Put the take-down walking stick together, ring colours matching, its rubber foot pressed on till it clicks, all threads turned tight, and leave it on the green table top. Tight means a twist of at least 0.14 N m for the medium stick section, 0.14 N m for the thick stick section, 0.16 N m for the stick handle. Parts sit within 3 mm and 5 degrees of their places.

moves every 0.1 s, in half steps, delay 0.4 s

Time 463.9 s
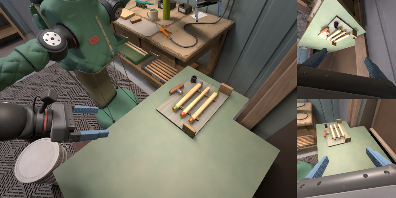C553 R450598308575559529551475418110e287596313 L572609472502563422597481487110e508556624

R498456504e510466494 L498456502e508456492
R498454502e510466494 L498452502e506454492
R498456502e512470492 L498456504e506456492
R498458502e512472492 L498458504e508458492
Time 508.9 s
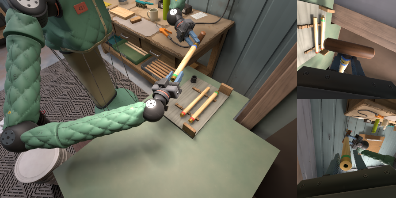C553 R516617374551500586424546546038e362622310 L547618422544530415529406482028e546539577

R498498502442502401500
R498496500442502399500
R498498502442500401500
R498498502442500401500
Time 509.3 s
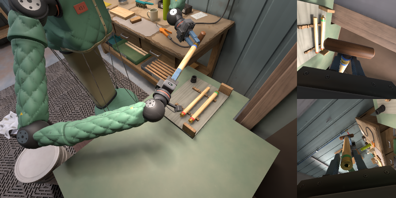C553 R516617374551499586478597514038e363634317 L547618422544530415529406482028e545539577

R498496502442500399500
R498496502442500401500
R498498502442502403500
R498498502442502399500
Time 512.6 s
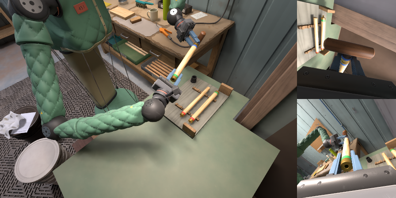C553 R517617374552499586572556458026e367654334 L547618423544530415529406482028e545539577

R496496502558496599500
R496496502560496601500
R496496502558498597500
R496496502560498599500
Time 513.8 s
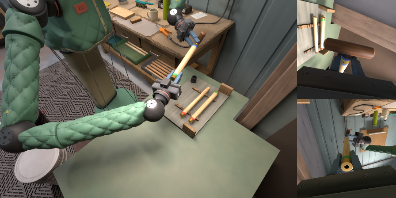C553 R517617374551499586414504551025e363619308 L547618422544530415530406483028e545540577

R498496502558498601500
R496496502560498601500
R496496502546498577500
R498496502523498540500
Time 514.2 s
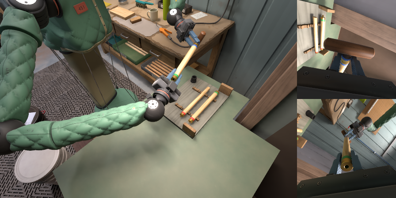C553 R517617374552499586439429536025e364607303 L547618422545530416530406483028e546539577

hold
hold
hold
R496498502500498500513
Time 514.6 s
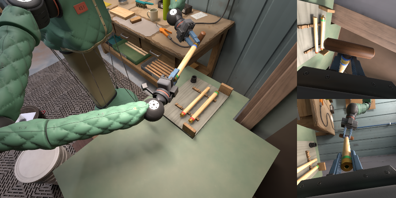C553 R517617374552500585494400504025e366596300 L547618422545530416530406483028e546539577

L498496502500502500500
hold
hold
R500496502488500478500e510524508
R500496502465500439500
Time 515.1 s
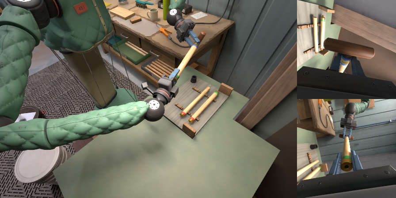C553 R517617374552500586496400503031e366595299 L547618422545530416530406483028e546539577

R498498502448500413500
R498498502442500403500
R498498502442500401500
R498498502442500401500
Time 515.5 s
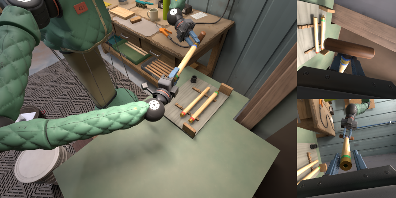C553 R517617374551500586490401506038e366596300 L547618422544530415529406482028e545539577

R498496502442502401500
R498496502442502401500
R498498502442500401500
R498498502442500401500
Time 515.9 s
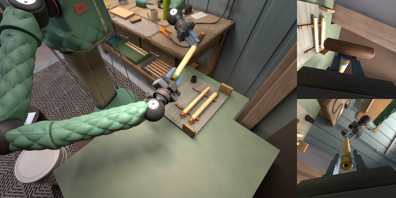C553 R517617374551500586432438540038e364607303 L547618422544530415529406482028e545539577

R498498502442500401500
R498496502442502401500e513568540
R498496502442502401500
R498496502442500401500
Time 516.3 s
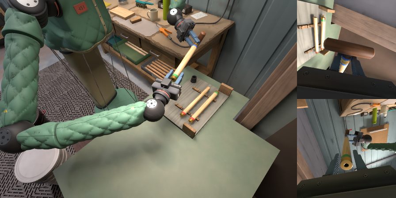C553 R517617374551500586415517550038e363619308 L547618422544530415529406482028e545539577

R498496502442500401500
R500498502442500399500
R500498502442500401500
R498496502442500401500
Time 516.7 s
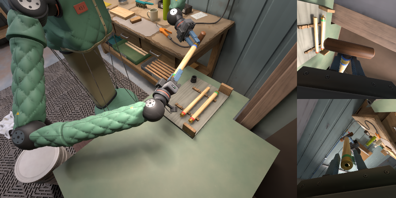C553 R516617374551499586454585528038e363632315 L547618422544530415529406482028e545539577

R498496502442502401500
R498498502442502399500
R498498502442500401500
R498498502442500401500
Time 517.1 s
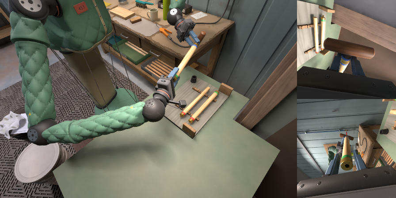C553 R517617374551499586524596487038e365644324 L547618422544530415529406482028e545539577

R498496500442500401500
R498498502442500401500
R498496500442500403500
R498496502442500403500
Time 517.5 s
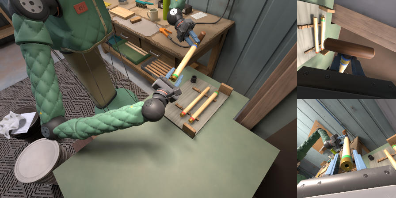C553 R517617374551500586577544455038e368655334 L547618422544530415529406482028e545539577

R498496500442500401500
R498498500442500401500
R498498500454500423500
R498496502477500460500
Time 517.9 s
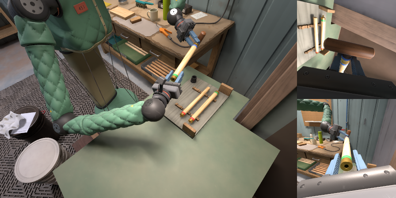C553 R517617374551500586580464453038e372663344 L547618423544530415529406482028e545539577

R496496500
hold
R496498498500500500462
R498496500
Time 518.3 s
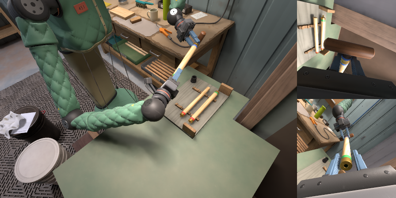C553 R517617374551500586536409479038e376669353 L547618423544530415529406482028e545539577

hold
hold
hold
hold
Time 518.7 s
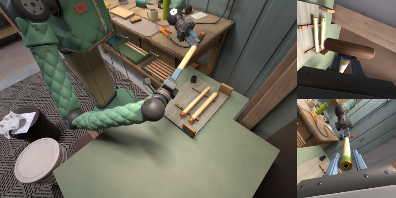C553 R517617374551500586531407482038e376669353 L547618423544530415529406482028e545539577

R496498500514500522500e508498498
R498498500537500559500
R498498500552500589500
R496496500558500599500
R496498500558500599500
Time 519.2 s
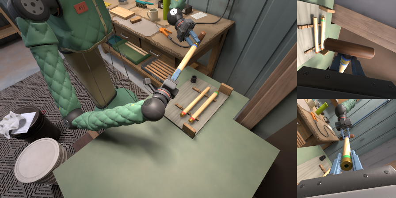C553 R517617374551500586531407482025e377669353 L547618423544530415530406482028e545539577

R496496500558498601500
R498496500558498601500
R496498500558498599500
R496498502558498599500
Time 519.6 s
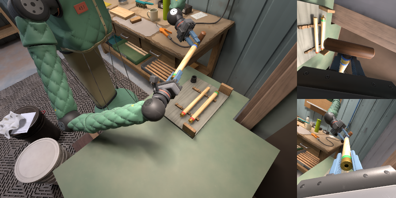C553 R517617374551499586572446457025e373665347 L547618423544530415530406482028e545539577

R496498502556498599500
R496498502558496599500
R496498502558496601500
R496496502558496599500
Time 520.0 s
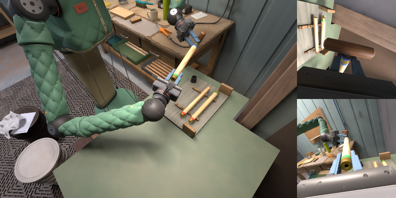C553 R517617374551499586583527451025e369657337 L547618423544530415530406482028e545539577

R496496502558496599500
R498496502558496599500
R498496502558496597500
R496496502558498597500e509454470
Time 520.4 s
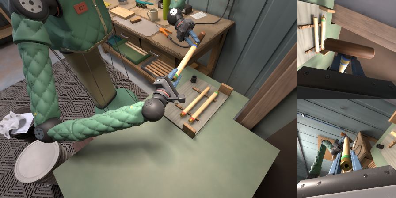C553 R517617374552499585538590478025e365647326 L547618423544530415530406482028e545539577

R496496502558498599500
R498496502558498599500
R498496502560498599500
R498496502558498597500
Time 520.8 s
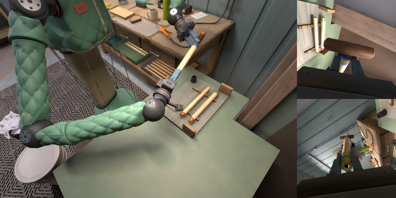C553 R517617374551499586469593519025e363634317 L547618422544530415530406482028e545539577

R498496502558498599500
R498496502558498599500
R498498502558498599500
R498496502556498597500
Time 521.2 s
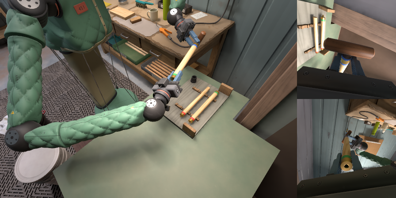C553 R517617374551499586420535548025e363623310 L547618422544530415530406482028e545539577

R498496502556498597500
R498496502558498601500
R498498502560498601500
R498496502548498577500
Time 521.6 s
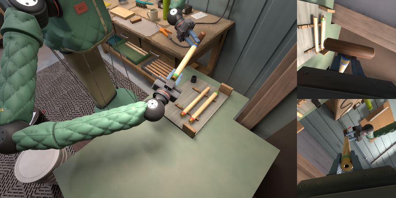C553 R517617374552499586424453545025e364611305 L547618422544530415530406482028e545539577

R498498502525500543500
L498496502498498496500
hold
hold
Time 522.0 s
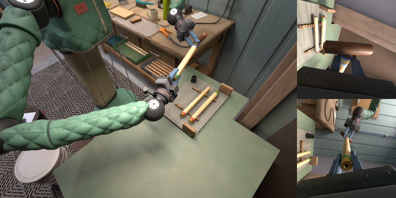C553 R517617374551500586477404514026e366599301 L546618422543531415531407482028e545539577

R498496502
L500496502500500500510
hold
hold
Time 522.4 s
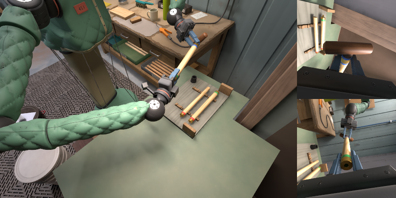C553 R517617374551500586495400503026e366596300 L546618422544530415530406482027e545539577

hold
hold
hold
R506496516502500496500 L498498500498500496500
R521494540500500492500e544506507 L500496500494500490500
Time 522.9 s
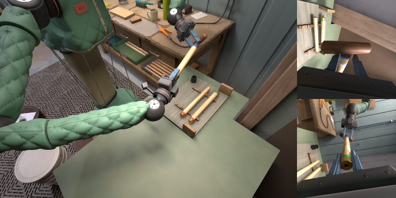C553 R517617374551501586496400504025e366595299 L547618422544530415530406482037e545539577

R537494567498498488500e566510511 L502496500490500484500
R550494589494498486500e582522518 L506496502486500478500
R556496605492500484500 L506496502483500474500
R556494603494500484500 L504494500483500474500
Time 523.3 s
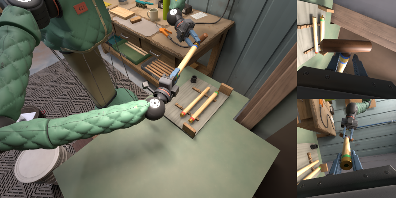C553 R518617376552501586495400504025e367596300 L547617422545528415528405483038e545540577

R556496605494498482500 L502492498485500476500
R556496603492498482500 L500492498488500480500
R552494593494500484500 L500494500492500486500
R542494577496500488500
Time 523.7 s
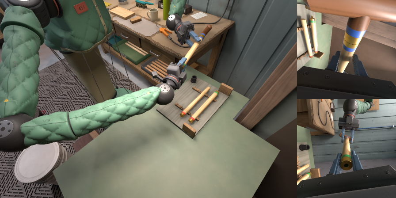C553 R529617394552501586486402510026e381598302 L548617422548513413513401492038e546548578

R527494551498500490500
R510494522
L494496498500500500463
hold
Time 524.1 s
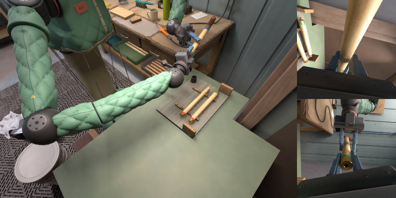C553 R541617415551501586475404516026e399602309 L549617422549501413501400500037e547554577

hold
R498500500 L498496500
hold
hold
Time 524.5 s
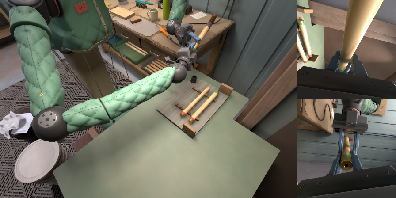C553 R543617420551501586472405518025e405603311 L549617422549501413501400500031e547555577

hold
hold
R496498498502500500511
hold
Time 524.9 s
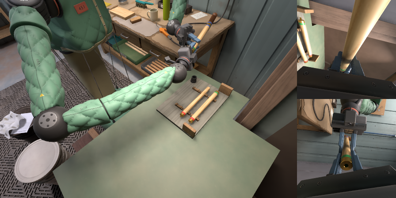C553 R543617420551500586472405517025e405604311 L549617422549501413501400500026e547555577

hold
hold
hold
hold
R492498488
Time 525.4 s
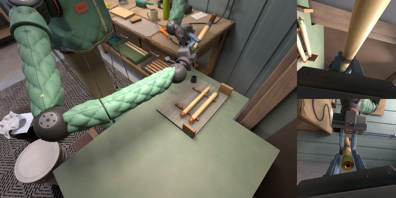C553 R543617419551500586472405516036e405604312 L549617422549500413501400501026e547555577

R479498470e482510496
R467498449
R456498431
R458500425502504504500
R468510427504510514500
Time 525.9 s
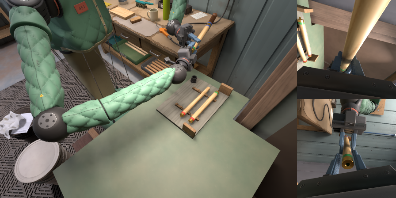C553 R543617418551500586472405516036e404605311 L549617422549500413501400501026e547555577

R491522438511520528500e470472483
R517538448515532544500e496446482
R539552459519542558500e526428485
R553564467524550570500
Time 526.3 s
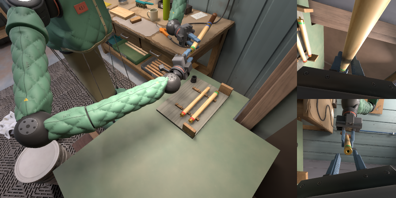C553 R535618404553500585475405516036e392603307 L548617422549500413501400501026e547555577

R557568473526554573500
R555568475524554574500
R551568473524554574500
R547566473522552572500
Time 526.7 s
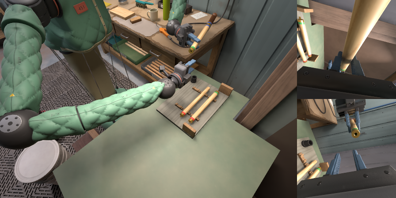C553 R540627394570512570512401505036e389593303 L549617422549500413501400500026e547555577

R544564477522550570500
R540560479519548566500e615418552
R536556483517544560500e611428560 Le504498490
R534554487517538552500e595468556 Le504498490
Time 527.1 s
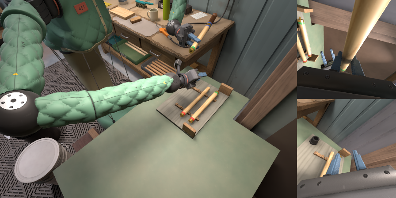C553 R552642388579542546557422474036e404574304 L549617422549500413501400501026e547555577

R536556493515534546500e577524548
R530558501511524536500e563558543
R530548509506514520500
R524540509502506508500
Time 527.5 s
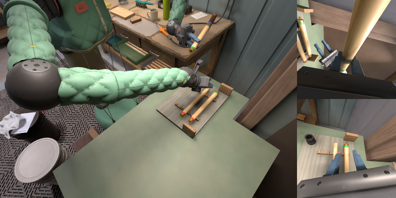C553 R561655383565570530571458443036e423558312 L549617422549500413501400501026e547555577

R516536510
R512516506
hold
hold
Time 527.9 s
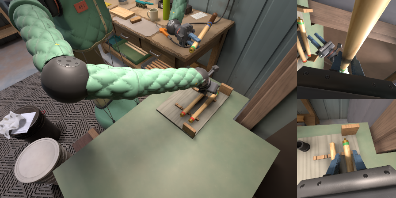C553 R568667383553580526568478431036e435563320 L549617422549500413501400501026e547554577

R496496500
hold
hold
hold
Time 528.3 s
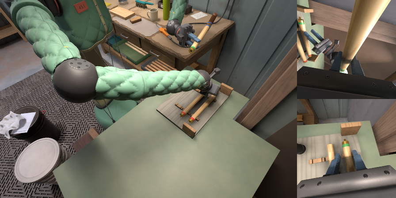C553 R571671385553581526568478430036e439567323 L549617422549500413501400501026e547554577

R496496500
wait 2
R496498500
R502504502500502500500
R508512506
R514522510
R516528510
R516530510
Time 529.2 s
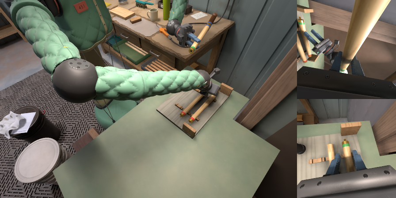C553 R571671385553581526568478430036e439567323 L549617422549500413501400501026e547554577

R514524510500500498500
R510518508e525528525
R506512506
hold
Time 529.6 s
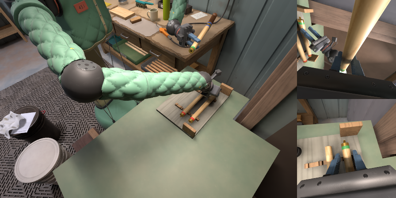C553 R574676386553581526568478430036e442571326 L549617422549500413501400501026e547554577

hold
hold
R496496500500500500464
hold
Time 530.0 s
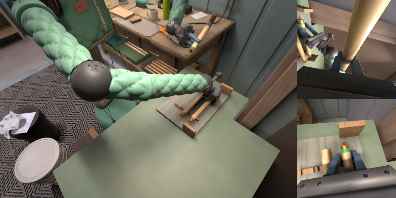C553 R577680388553580526568478430036e445574329 L549617422549500413501400501026e547554577

hold
hold
R496494502
R496480502
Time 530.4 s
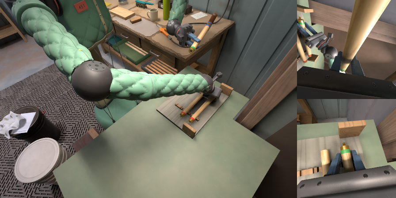C553 R577681388553580526568478430025e445575329 L549617422549500413501400501026e547554577

R496464500
R492450498
R484442498498500498500e498478494
R466442497498498496500e484470482
R446446493496496494500e467476471
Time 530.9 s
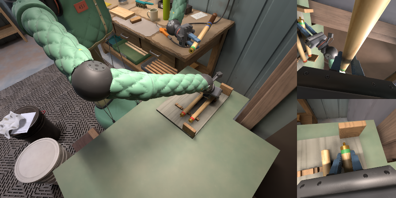C553 R577680388553580526568478430025e445574329 L549617422549500413501400501026e547554577

R420462494494494490500e429526450
R402466492492494486500e393586436
R392472488492492484500e369618437
R392466486492492484500e375600451
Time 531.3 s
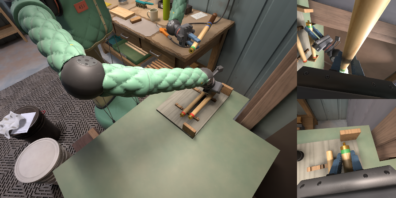C553 R574669387555580526568476430025e441567325 L549617422549500413501400501026e547554577

R396460490490492482500e385572462
R398456496488492480500e385566470
R402448500485490476500e382574479
R410440502483488474500e388578490
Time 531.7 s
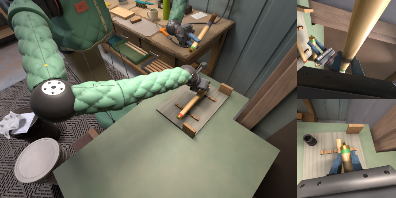C553 R556662386561576524568466435025e419578311 L549617422549500413501400501026e547554577

R424430504479490472500e400578500
R442418507477490472500e422574510
R468412517475490471500e454574519
R492408522475492471500e483578528
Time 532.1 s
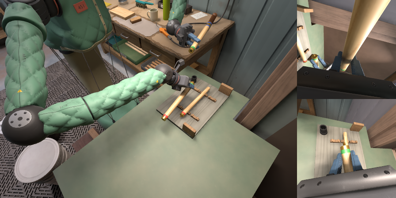C553 R535653384570569521566451443025e393593304 L549617422549500413501400501026e547554577

R519412532477494474500e519586542
R533418535482494478500e543574543
R539438543486496482500e561548537
R537458545490498488500e565526529
